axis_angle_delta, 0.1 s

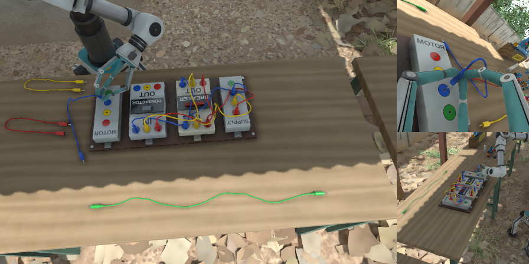R 628 -325 99, 2 -93 -36, -97 -10 21, 7, tips 0 -15 199, 6 4 198, -6 4 198. Base. Camera 1236 -495 876, -30 32 -90, 76 65 -2

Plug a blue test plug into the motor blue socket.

position: 0.0 -0.1 -0.4; rotation: 0.72 -0.69 0.00 0.5; gripper: 0.0; thumb: 0.0 1.5 -0.5; index: -0.5 -1.0 -0.3; middle: 0.2 -0.7 -0.2
base: 0.0 0.0 0.0
